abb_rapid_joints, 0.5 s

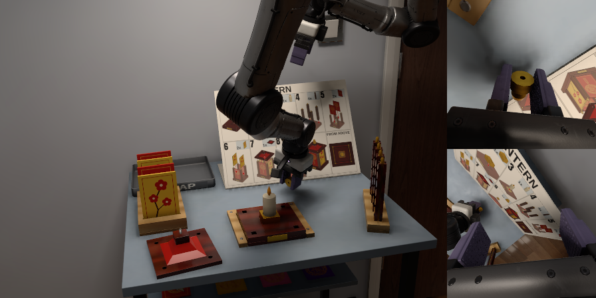R joints 11 44 -33 138 -151 102 32, 364 -240 369, 34 -3 -94, 32 -94 14, 94. L joints 26 4 -92 69 15 -57 -9, 303 -83 41, 22 -16 -96, 97 -8 23, 27. Torso joints 620. Base. Camera -301 895 593, 61 -70 -36, -77 -64 -6
T_ROB_R: MoveAbsJ [10.6,44.0,-32.7,137.9,-151.1,102.0,31.6], vmax, fine, tool0;
T_ROB_R: g_MoveTo 94.0;
T_ROB_L: MoveAbsJ [26.2,3.6,-92.5,69.0,15.3,-56.6,-8.6], vmax, fine, tool0;
T_ROB_L: g_MoveTo 27.1;
Set_torso [620.5];
Set_base [0.0,0.0,0.0];

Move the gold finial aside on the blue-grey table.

T_ROB_R: MoveAbsJ [10.5,44.0,-32.7,137.9,-151.2,101.9,31.6], vmax, fine, tool0;
T_ROB_L: MoveAbsJ [33.4,-0.1,-108.2,68.1,17.6,-57.2,-34.6], vmax, fine, tool0;
T_ROB_L: g_MoveTo 0.3;
Set_base [-0.1,-0.1,0.0];
